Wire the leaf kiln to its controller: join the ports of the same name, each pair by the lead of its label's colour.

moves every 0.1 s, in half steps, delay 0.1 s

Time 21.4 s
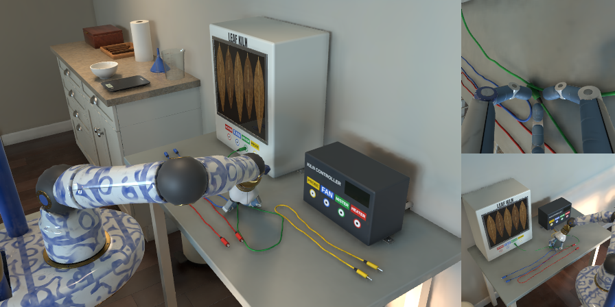C528 R496689531486581557520558421022t500480633i516508632m483509633e471609429

R498508502t500505500
Rt500505500i496500501m505498500
Rt500504500i496500501m505498500
Rt500504500i496500501
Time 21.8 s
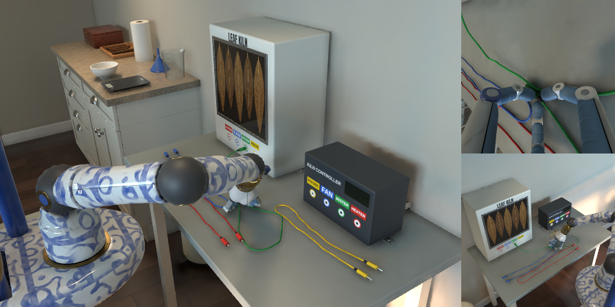C528 R496690531486581557520558421012t500486633i513505632m488506632e471609429

Rt500499500i496500501m500501500
Ri495499501
R500504500i495499500
R500492500i495499500
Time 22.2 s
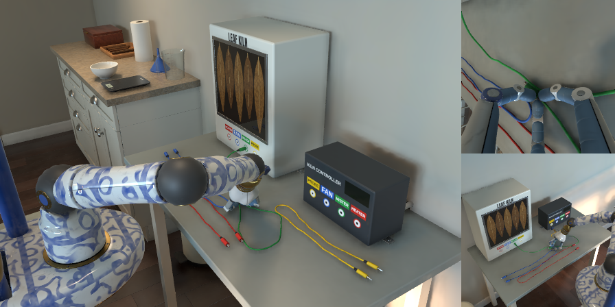C528 R496690531486581557520558421008t500487632i509504632m489506633e471609429

R500480498t500502499i497500498m503499498
R501468494t500507496i492497494m509495494
R503464490t500510493i487494488m515492489
R503468488t500510493i485493487m516492487
